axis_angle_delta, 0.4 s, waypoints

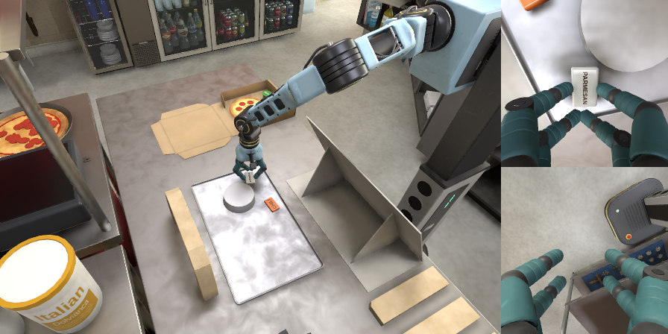R 382 -215 162, 0 0 -100, -87 50 0, 46, tips 19 -31 131, 19 31 131, -19 31 131, -19 -31 131. L 182 635 34, 0 0 -100, 32 95 0, 25, tips 18 21 130, 19 -20 130, -19 -10 129, -19 1 128. Base. Camera -440 944 811, 61 -31 -73, -45 -89 0

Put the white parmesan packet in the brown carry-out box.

right position: 0.0 0.0 0.0; rotation: 0.55 0.64 0.54 0.4; gripper: 4.6; thumb: 0.0 0.0 0.0; index: 0.0 0.0 0.0; middle: 0.0 0.0 0.0; ring: 0.0 0.1 0.0
left position: 0.0 0.0 2.8; rotation: -0.98 0.16 0.11 0.1; gripper: 1.1; thumb: 0.0 -0.9 -0.3; index: 0.0 1.5 -0.5; middle: 0.0 0.9 -0.5; ring: 0.0 -0.9 -0.5
base: 0.0 0.0 0.0
